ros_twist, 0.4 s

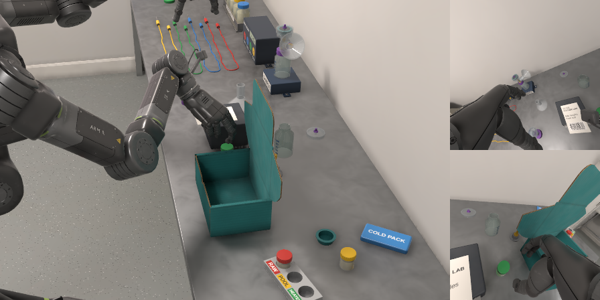R 551 -75 105, 22 8 -97, 39 -92 1, 54, tips 15 12 124, 23 81 126, 6 81 125, -9 41 66, -21 39 59. L 603 131 355, 0 0 -100, -100 0 0, 96, tips 15 12 123, 24 -105 124, 6 -106 125, -10 -40 66, -21 -39 60. Base. Camera -165 -1276 1009, 43 70 -57, 85 -52 0

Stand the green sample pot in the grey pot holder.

right_twist: {linear: {x: 0.001, y: 0.002, z: -0.003}, angular: {x: 0.00, y: 0.00, z: 0.00}}
right_gripper: {position: 0.054}
right_thumb: {thumb_x: 0.000, thumb_y: 0.000, thumb_z: 0.000}
right_index: {index_x: 0.000, index_y: 0.000, index_z: 0.000}
right_middle: {middle_x: 0.000, middle_y: 0.000, middle_z: 0.000}
right_ring: {ring_x: 0.000, ring_y: 0.000, ring_z: 0.000}
right_little: {little_x: 0.000, little_y: 0.000, little_z: 0.000}
left_twist: {linear: {x: -0.001, y: -0.001, z: 0.000}, angular: {x: 0.00, y: 0.00, z: 0.00}}
left_gripper: {position: 0.096}
left_thumb: {thumb_x: 0.000, thumb_y: 0.000, thumb_z: 0.000}
left_index: {index_x: 0.000, index_y: 0.000, index_z: 0.000}
left_middle: {middle_x: 0.000, middle_y: 0.000, middle_z: 0.000}
left_ring: {ring_x: 0.000, ring_y: 0.000, ring_z: 0.000}
left_little: {little_x: 0.000, little_y: 0.000, little_z: 0.000}
cmd_vel: {linear: {x: 0.000, y: 0.000}, angular: {z: 0.000}}
